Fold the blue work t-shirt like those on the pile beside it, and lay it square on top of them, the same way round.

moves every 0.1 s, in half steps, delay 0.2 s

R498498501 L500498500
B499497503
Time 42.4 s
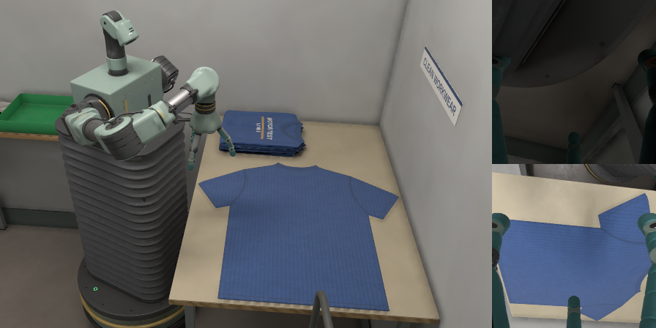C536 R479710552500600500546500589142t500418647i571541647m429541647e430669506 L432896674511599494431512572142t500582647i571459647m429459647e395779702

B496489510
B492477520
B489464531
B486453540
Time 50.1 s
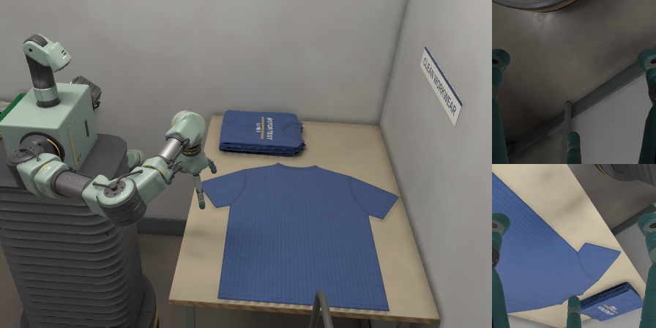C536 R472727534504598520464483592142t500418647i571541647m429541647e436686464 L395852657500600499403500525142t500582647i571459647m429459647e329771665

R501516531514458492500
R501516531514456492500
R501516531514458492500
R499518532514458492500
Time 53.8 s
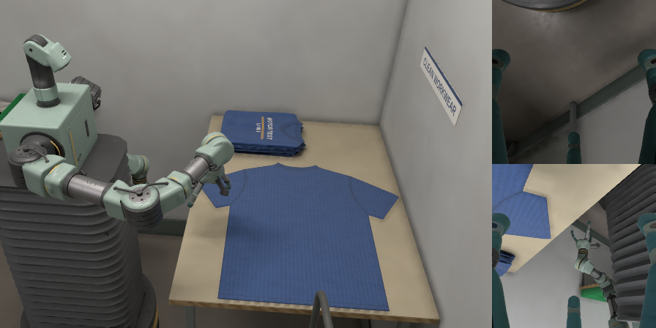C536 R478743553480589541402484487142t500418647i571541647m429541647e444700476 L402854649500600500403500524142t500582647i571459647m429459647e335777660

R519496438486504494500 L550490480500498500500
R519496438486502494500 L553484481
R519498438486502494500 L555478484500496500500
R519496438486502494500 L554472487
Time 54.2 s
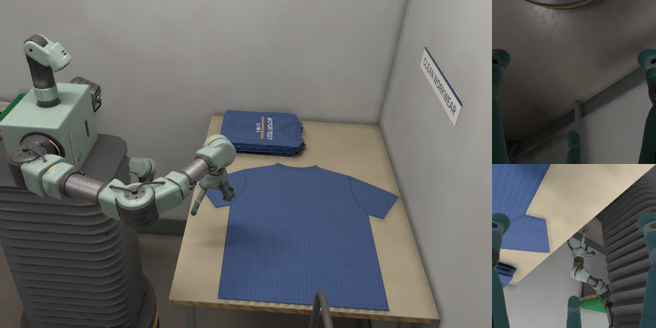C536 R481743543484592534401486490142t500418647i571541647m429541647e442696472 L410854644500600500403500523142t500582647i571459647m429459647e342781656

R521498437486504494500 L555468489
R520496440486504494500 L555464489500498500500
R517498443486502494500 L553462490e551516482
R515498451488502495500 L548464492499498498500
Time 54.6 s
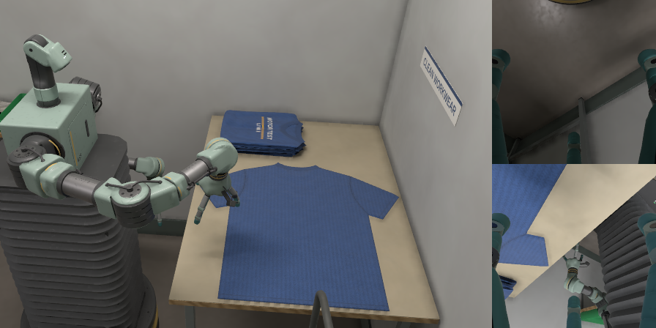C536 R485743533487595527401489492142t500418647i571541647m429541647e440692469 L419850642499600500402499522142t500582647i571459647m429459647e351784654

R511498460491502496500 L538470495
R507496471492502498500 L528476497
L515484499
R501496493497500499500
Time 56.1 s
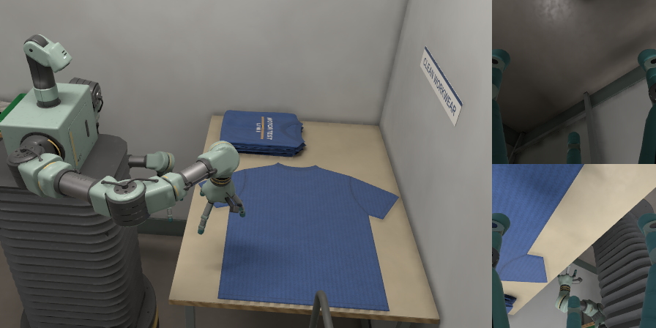C536 R488743522491598519400492495142t500418647i571541647m429541647e439689467 L430843641500600499402500521142t500582647i571459647m429459647e360787652

R500500496t500512500i490494500m510494500 L500484500
R501500493i490494500m510494500 L502474499502498499500
R500502491497502499500t500509499i491495499m509495499 L504466498
R501504488t500506500i491495500m509495500 L505456497
R500506484t500506500i490495500m510495500 L506448499500498500500
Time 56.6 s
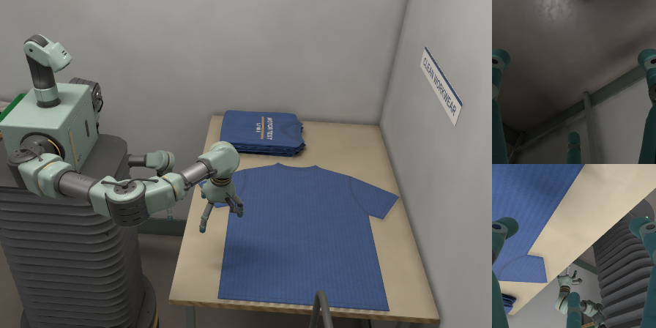C536 R489743521491598519400492495127t500429647i562536647m438536647e439689467 L430841641500600500402500520142t500582647i571459647m429459647e360787652

R501506481496502497500t500506500i490494500m510494500 L508436498
R502508478t500507500i490494500m510494500 L508428498e534494518
R504508478496502497500t500507500i490494500m510494500 L512418496500498500500e546480557
R505510475496502497500t500508500i490494500m510494500 L512414496e561456601
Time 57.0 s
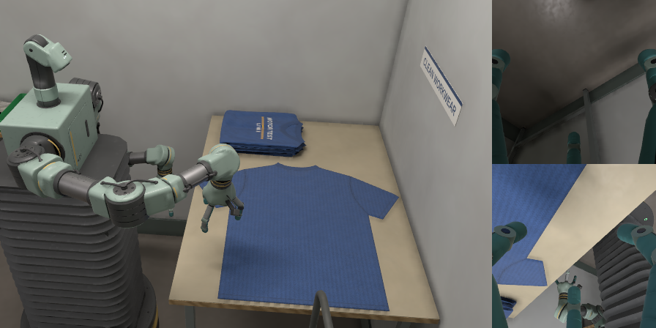C536 R489744519491598517400492496104t500437647i551529647m449529647e438689466 L431834640500600500402500519142t500582647i571459647m429459647e362787651

R506510474t500508500i490494500m510494500 L512410496501496502500e576432634
R506512472495502498500t500509500i490494500m510494500 L510408497e589410645
R506512472t500509500i496497500m504497500 L510406497501496502500e597396639
R504512473495502498500t500511500i496498500m504498500 L507404496e599388622
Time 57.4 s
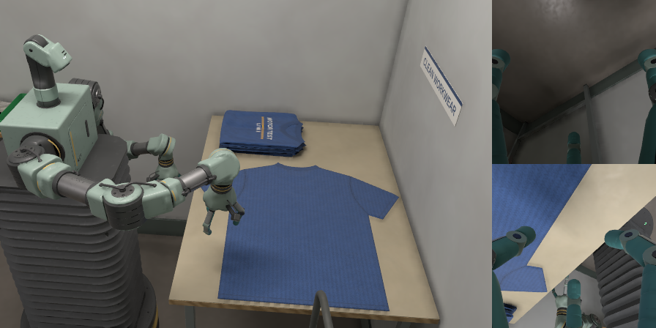C536 R490746515493599516400493497079t500446647i539522647m461522647e437690464 L433820640501600500402501518142t500582647i571459647m429459647e370782664

R506510472496502497500t500512500 L506404494498496501500
R503510471496502497500t500505499i490494498m510494498 L506402494498496501500
R505510470496502497500t500502500i499499500m501499500 L506402494498496501500
R503512471495502498500t500506499i494497498m506497498 L506400494499496503500
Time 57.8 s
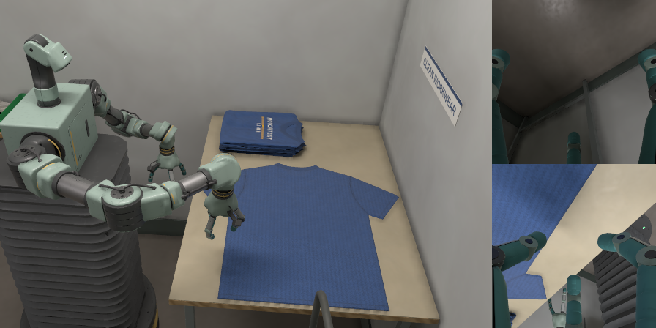C536 R492748511494599513400494499061t500460647i533519647m467519647e437690463 L435805639501600501401500517142t500582647i571459647m429459647e385765685

R506512472495502498500t500503500i503502500m497502500 L505402493e574416533
R506512472495502498500t500501500 L504402491500496500500e570420521
R506510472496502497500i504502501m496502501 L506402490500496500500e567418519
R504510473496504497500 L508402489500496500500e568408516
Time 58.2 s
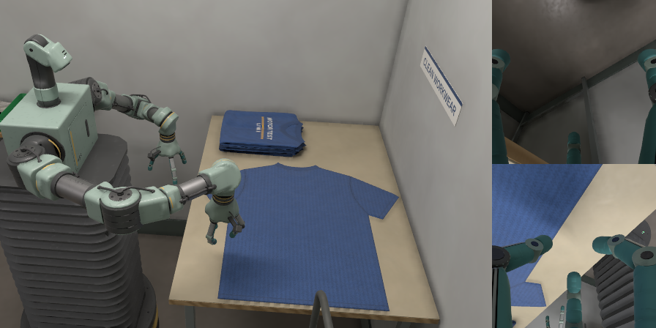C536 R493750506495599511400495500050t500465646i528516646m472516646e436691462 L436790638500600501401500515142t500582647i571459647m429459647e398749693

R503510471496504497500 L510406488
R505512470 L510410488500496500500
R505512470495502498500 L512412489e552416504
R506512472 L517416489500496500500e548414501
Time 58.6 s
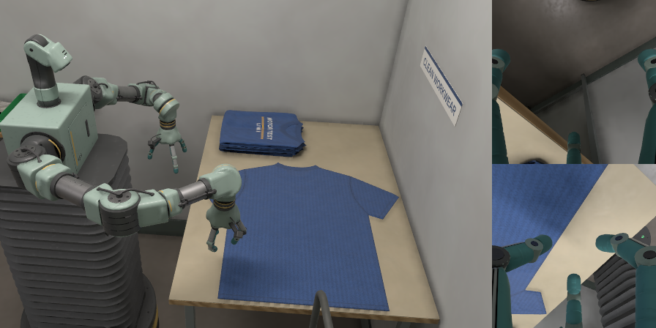C536 R494753501496600508400496502056t500464646i531518646m469518646e435692461 L438774636500600501401500513142t500582647i571459647m429459647e408735696

R506510472495502498500 L525418487e549414494
R506510472496502497500 L530422484498496501500e547420486
R506510472496502497500 L540424481e547426482
R504512473496502497500 L548426479500496500500e548430479
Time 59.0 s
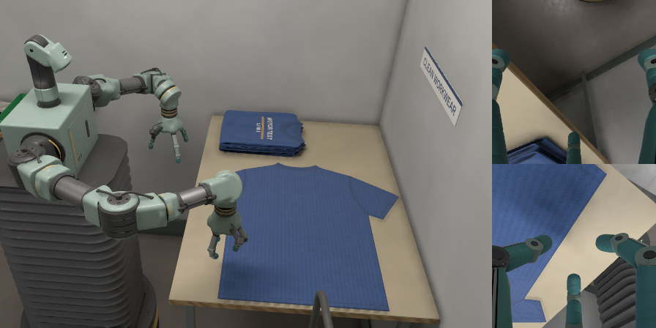C536 R495755497497600506400497503056t500464646i531518646m469518646e434693460 L441761635500600501401500511142t500582647i571459647m429459647e416721697

R504510473495502498500 L557428479e548430475
R504510473495502498500 L561430479500496500500e546434471
R504510473496502497500e504502503 L564436480e542438468
R505510475496502497500e500510500 L562442480
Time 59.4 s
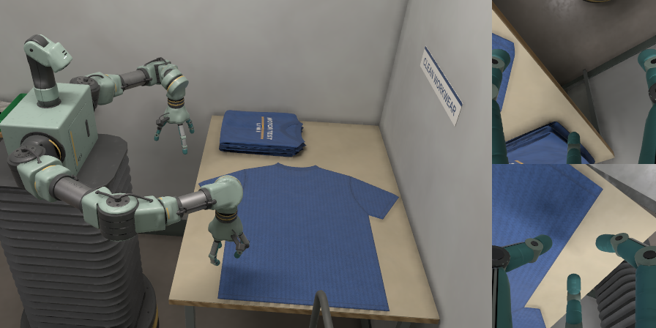C536 R496757492498600504400498504056t500464646i531518646m469518646e434693459 L448749632500600501400500509142t500582647i571459647m429459647e424709694

R504508478496502497500 L559450482499498498500
R501506481 L554454482e532458467
R500504484497502499500 L547464486
R500504487 L541470487502498499500
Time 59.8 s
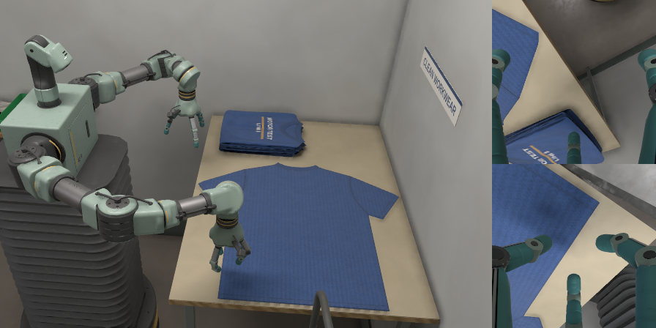C536 R498759488499600502400499505056t500464646i531518646m469518646e433694458 L458740628499600500400499507142t500582647i571459647m429459647e430700689

R502502490 L531476490
R501502493499500498500 L523482492
L513486495
R497498499499500498500
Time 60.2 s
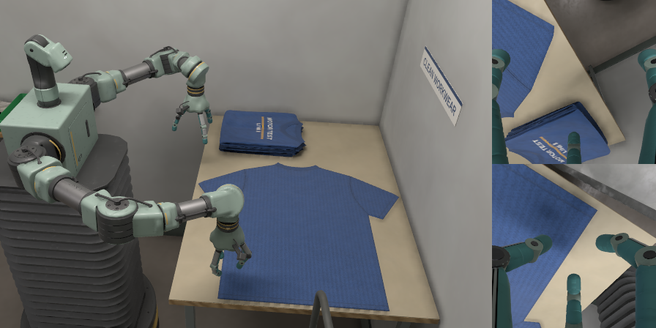C536 R498760486499600500400499506056t500464646i531518646m469518646e433695458 L466735626499600501400499506142t500582647i571459647m429459647e434694685

hold
hold
hold
R497498499 L499500498t500496500i497502500m503502500
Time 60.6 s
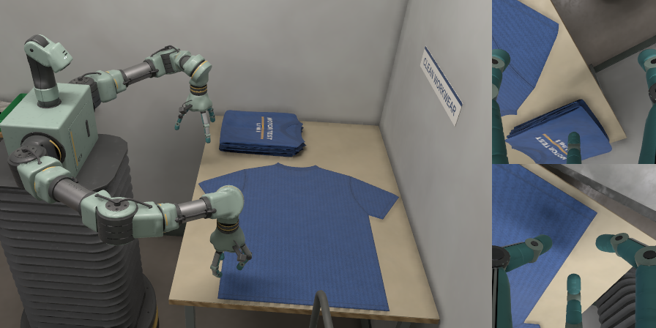C536 R498761485500600500400500506056t500464646i531518646m469518646e433695458 L468733626500600501400500506142t500582647i571459647m429459647e435693684

R497500499 L500504496t500488500i490506500m510506500
R497502499 L502508492i490506500m510506500
R497504499 L505512488t500491499i491505499m509505499
R497506499 L508516485t500494500i491505500m509505500
R499508498 L510520481t500495500i490506500m510506500
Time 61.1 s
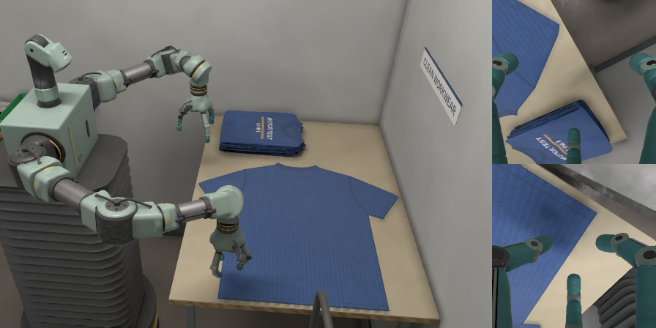C536 R498761485500600500400500506056t500464646i531518646m469518646e433695458 L468734625500600501400500506127t500571647i562464647m438464647e435694684

R499510498 L513524477497500499500t500494500i490506500m510506500
R499512498 L514528475t500493500i490506500m510506500
R497512499 L514532475t500492500i490506500m510506500
R497514499 L515534476t500492500i490506500m510506500
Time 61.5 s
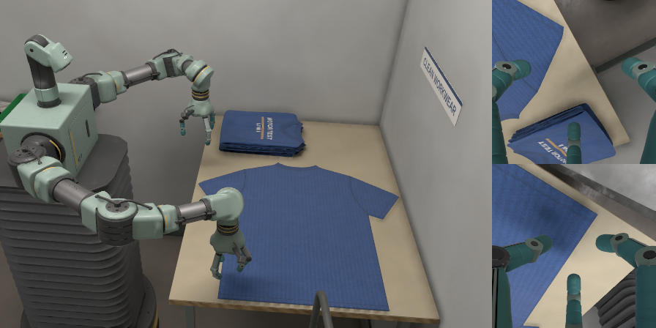C536 R498762485500600500400500506056t500464646i531518646m469518646e433696458 L470737622500600501400500506104t500564647i550471647m449471647e437696681

R497514499 L515536476t500492500i490506500m510506500
R497514499 L513536477t500492500i490506500m510506500
R497514499 L513536477t500491500i495502500m505502500e516542475
R497514499 L511536478t500489500i496502500m504502500
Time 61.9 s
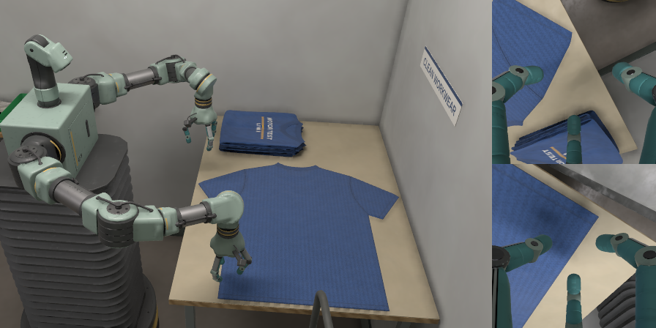C536 R498765484500600500400500506056t500464646i531518646m469518646e433698458 L473743618500600500400500506079t500554647i539478647m461478647e440701678

R497514499 L510536481t500488500
R497514499 L510538481t500497499i493504498m507504498
R497514499 L508538482t500490498i484510495m516510495
R499512498 L508538482t500497499i497502499m503502499
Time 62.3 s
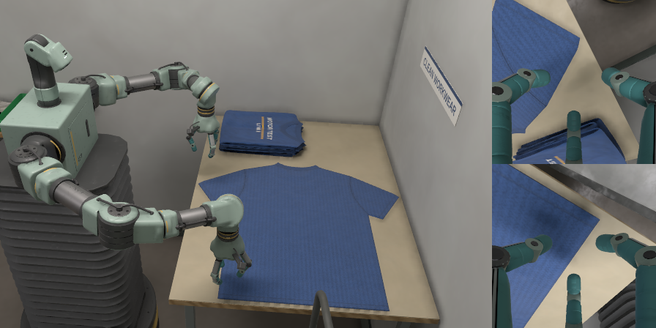C536 R499768484500600500400500506056t500464646i531518646m469518646e433699458 L475749615500600500400500506061t500541647i533481647m467481647e442706675

R499514498 L508538485t500490498i493504498m507504498
R499514498 L508538485t500502501i509495502m491495502
R497514499 L507540487i508495502m492495502
R497514499 L505540488499500498500
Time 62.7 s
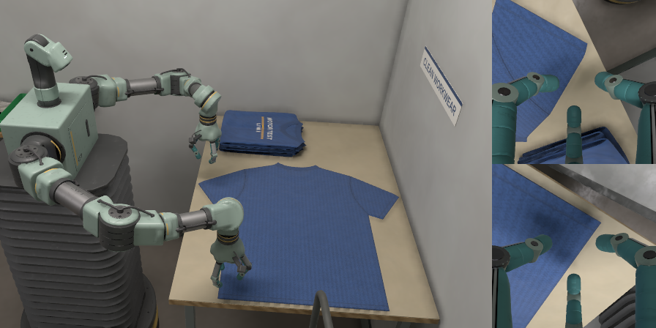C536 R499770484500600500400500506056t500464646i531518646m469518646e433700458 L477756611500600500400500506043t500534645i524487644m476487644e444711672

R497514499 L503540489i503498501m497498501
R497514499 L503540489e500542484
R497512499 L502540492e499544485
R497512499 L502542492
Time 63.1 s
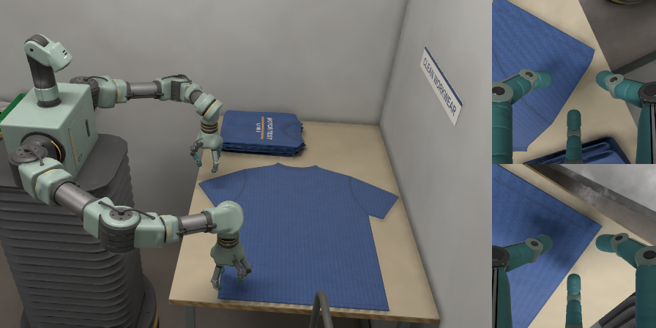C536 R499773484500600500400500506056t500464646i531518646m469518646e433702458 L478763609500600500400500506056t500536646i531482646m469482646e444717670

R499512498 L501540493
R497514499 L501540493
R497512499 L502536495
R498510501 L501534497
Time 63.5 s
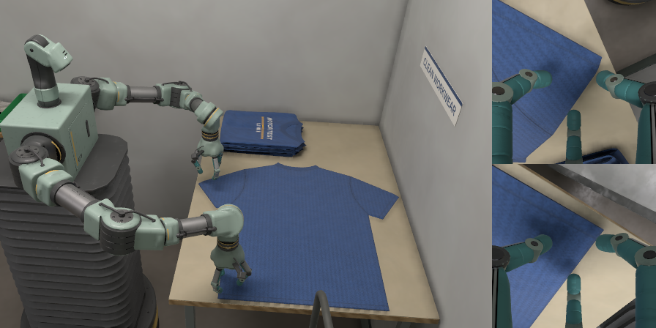C536 R499776483500600500400500506056t500464646i531518646m469518646e433704458 L479770608500600500400500506056t500536646i531482647m469482647e444723668

R500508500 L501528497
R498506501 L499524498
R497504499 L499518498
R497502499 L497512499
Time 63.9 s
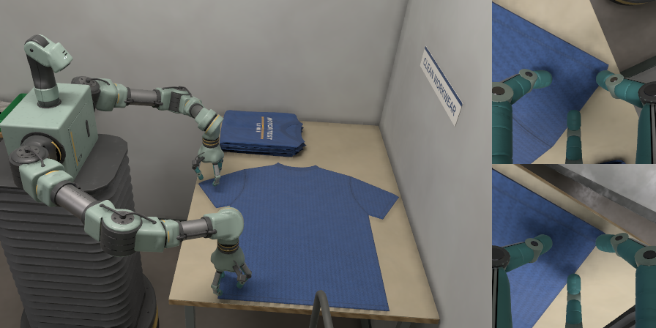C536 R499778483500600500400500506056t500464646i531518646m469518646e434705458 L480776607500600500400500506056t500536646i531482647m469482647e443727667

L497506499
hold
hold
hold
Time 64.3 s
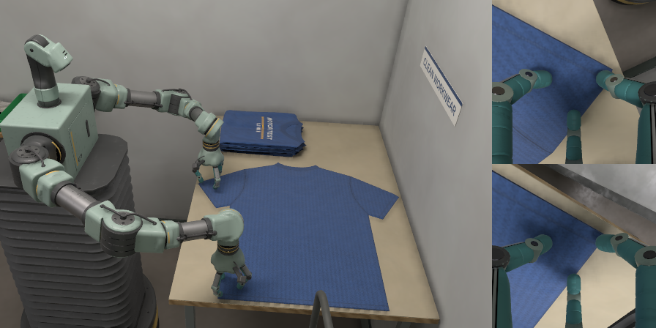C536 R499779483500600500400500506056t500464646i531518646m469518646e434706459 L480779607500600500400500506056t500536646i531482647m469482647e442729666

hold
R496500502 L498500501
R496502502 L498502501
R496506502 L498504501
R498506501 L498504501
R498506501 L498506501
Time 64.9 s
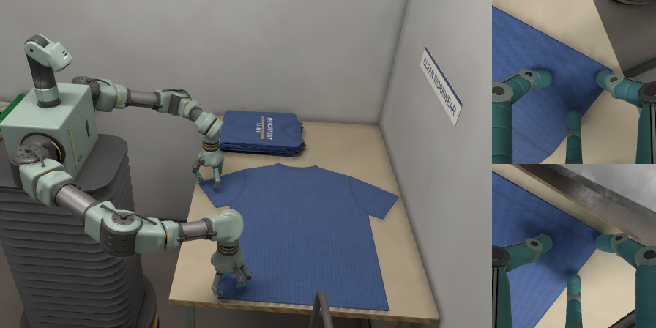C536 R499779483500600500400500506056t500464646i531518646m469518646e434706459 L480779607500600500400500506056t500536646i531482647m469482647e442730666

R498504501 L498506501
R498504501 L498506501
R498506501 L498506501
R498506501 L498506501
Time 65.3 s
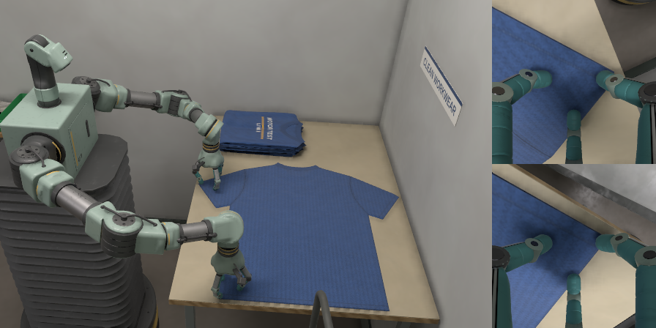C536 R499781483500600500400500506056t500464646i531518646m469518646e434707459 L480781607500600500400500506056t500536646i531482647m469482647e442731666

R496508502 L498506501
L498506501
R498506501
R498504501
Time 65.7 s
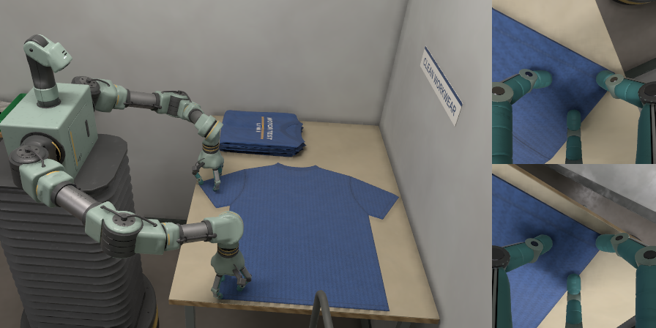C536 R499781483500600500400500506056t500464646i531518646m469518646e434707459 L480782607501600500400501506056t500536646i531482647m469482646e442731666

L498504501t500499500
Rt500499501
hold
Lt500500501
hold
Ri500501501
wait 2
Rt500505500i496498500m504498500 Lt500494500i496502500m504502500
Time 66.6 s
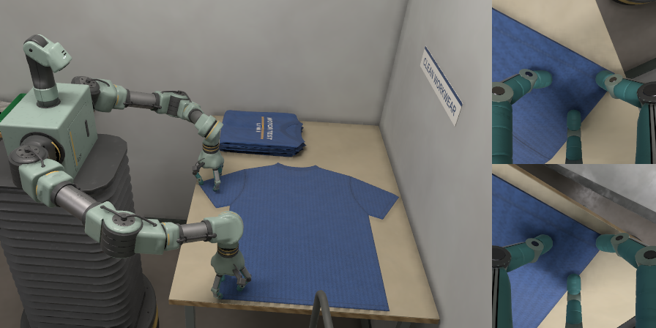C536 R499781483501600500400501506056t500464647i531518646m469518646e434707459 L480782607500600500400500506056t500536647i531482646m469482646e442731666

hold
Rt500505500i496497500m504498500 Lt500494500i496502500m504502500
R496504500t500505500i496497500m504498500 L498502501t500495500i496502500m504502500
Rt500505500i496497500m504498500 Lt500495500i496502500m503502500
Rt500505500i496498500m504498500 Lt500495500i496502500m503502500
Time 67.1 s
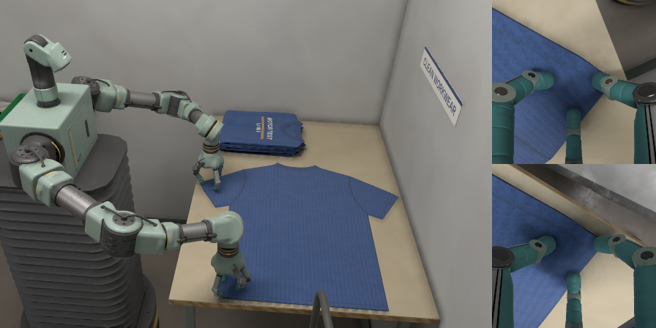C536 R499781483501600500400501506049t500469647i528517646m472516646e434707459 L480782607500600500400500506048t500530647i528484646m472484646e442731666

Rt500505500i496498500m504498500 L496504500t500495500i496503500m503502500
Rt500505500i496498500m504498500 Lt500495500i496503500m503502500
Rt500505500i496498500m504498500 Lt500495500i496503500m503502500
Rt500505500i496498500m504498500 Lt500496500i496503500m503502500
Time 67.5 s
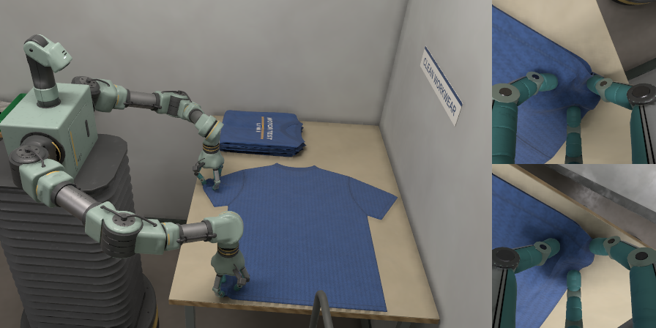C536 R499781483501600500400501506039t500474647i524514646m475514647e434707459 L480782607500600499400500506038t500524646i525486647m475485646e442731666

Rt500505500i497498500m504498500 Lt500496500i496503500m503502500
R496506500t500505500i497498500m505497500 L499502503t500496501i496502500m503502501
Rt500505500i497498500 Lt500496501i495502500m503502501
Rt500505500i497498500m505497500 L499504503t500496500i495502500m504502500
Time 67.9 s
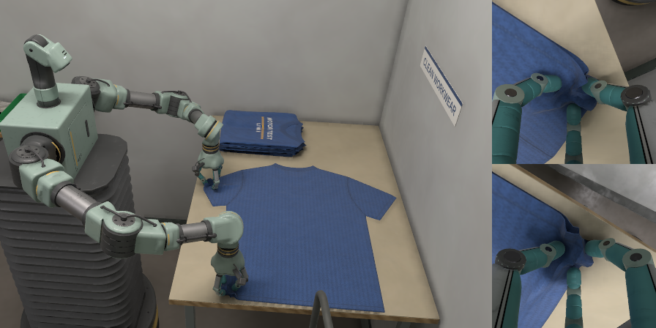C536 R499781483501600500400501506029t500480647i519511646m478512647e434707459 L480782607500600499400501506029t500518646i521488647m479487646e442731666

R497504499t500505500i497498500m505498500 Lt500495500i495503500m504503500
Rt500504500i497498500m505498500 L498504501t500495500i495503500m504503500
Rt500504500i497498500m505498499 Lt500496500i495503499m504503500
Rt500505500i497498500m505497499 Lt500495500i494503499m504502500
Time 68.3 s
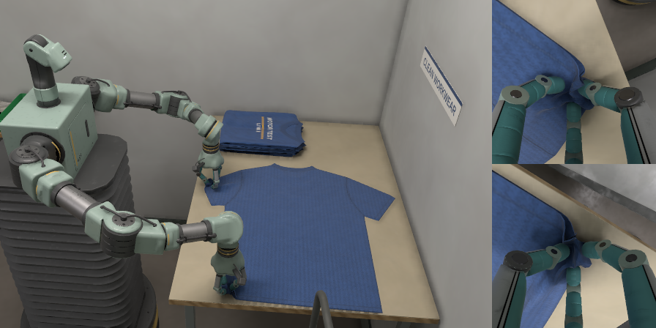C536 R499781483501600500400501506019t500486646i516509646m482510647e434707459 L480781607501600499400501506019t500513646i517490647m483490646e442731666

Ri496498500m505497499 Lt500495500m504502500
Rt500505500m505498500 Lt500495500i495503500m504502500
Rt500505500i496498500m505498500 Lt500495500i495503500m505503500
Rt500501500i496497500m505497500 L496504502t500499499i499501499
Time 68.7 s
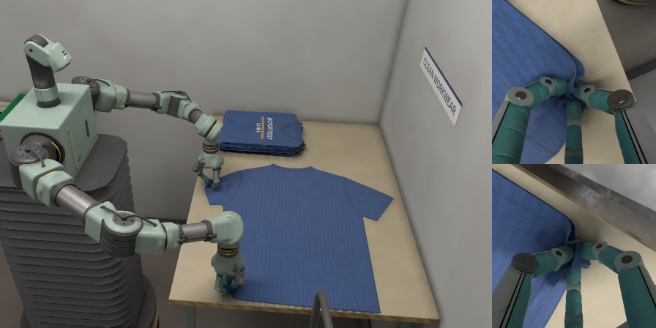C536 R499781483501600500400501506011t500491647i513508646m486508647e434707459 L480781607501600499400501506009t500507647i514492647m487492647e442731666

Ri495497499m502499499 Lt500500499m506504499
Ri494496499 L496504502t500488494i485509492m514509492
Rt500506497i493495496m509496496 Lt500478487i473515482m524515482
Rt500516491i481489487m521488487 Lt500471481i466519473m532520472
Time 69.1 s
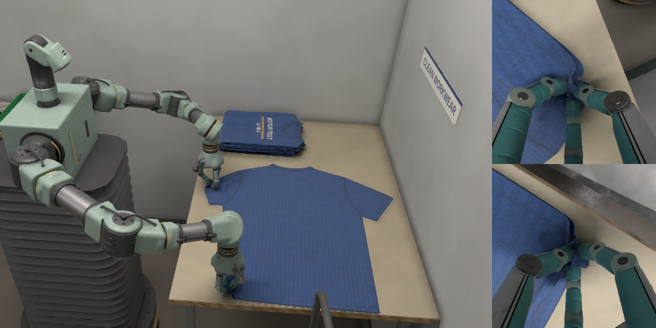C536 R499781483501600500400501506008t500492647i511507648m487507648e434707459 L480781607501600499400501506008t500507647i514492648m489492648e442731666

R497504499t500525484i471483476m531483477
Rt500527481i469481472m532482473 L498504501t500473481
Rt500526482i469481473 Li468519473
R496504500
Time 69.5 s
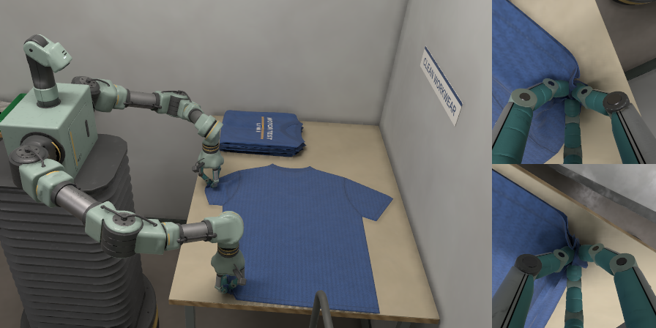C536 R499781483500600500400500506004t500494646i509507647m490506646e434707459 L480781607501600500400501506004t500505647i511493646m490492647e442731666

hold
hold
hold
hold
R497506499
hold
hold
R496504500
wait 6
R497506499
hold
hold
R496504500
hold
hold
hold
hold
R496502500 L496502502
R496498500 L495498503
R494492501 L493492504
R490486503499500503500 L490486503501500502500
R487482505 L488482504
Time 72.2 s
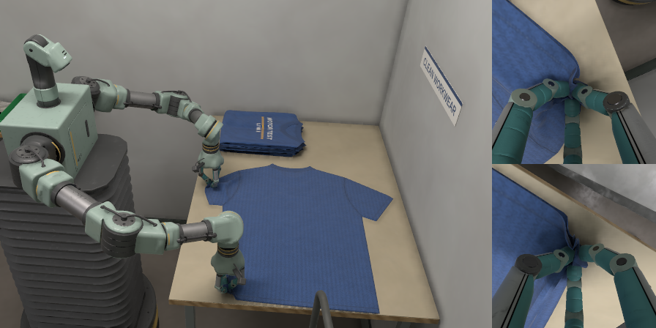C536 R499781483500600500400500506004t500494646i509507647m490506646e434707459 L480781607501600500400501506004t500505647i510493646m490492647e442731666

R482480505 L484480504501500502500
R474482507499502503500 L476482506501500502500
R469486510 L470484507500500504500
R461488512500500504500 L461488507501500506500
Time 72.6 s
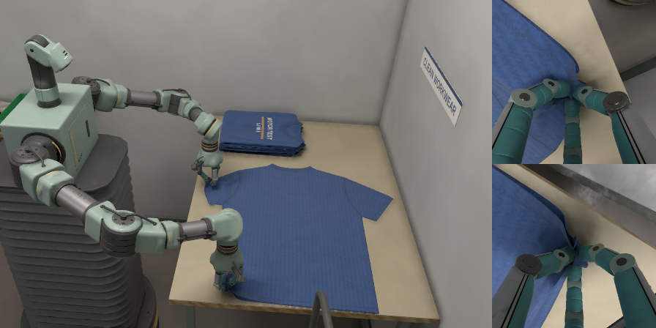C536 R498779484499600500400499506004t500494646i509507647m490506646e433706458 L478779607500600500400500506004t500505647i510493646m490492647e442729667

R452490512500500504500 L453492509500500509500
R445490511500500504500 L447492510
R439492512500500504500 L440492511499500507500
R437492513500500504500 L439494512501500506500e486498521
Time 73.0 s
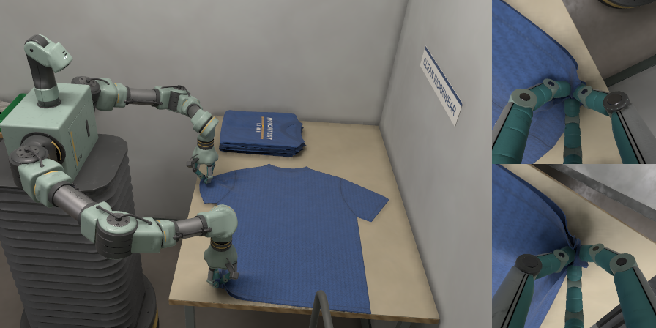C536 R492778486497600500400497506004t500494646i509507647m490506646e431704455 L473778608497600500400497506004t500505647i510493646m490492647e441727669

R435492514501500506500 L436494512502500508500e486498521
R434494512 L436494512502500508500
R436494512501500506500 L436494512500500509500
R438496511 L438494511500500509500
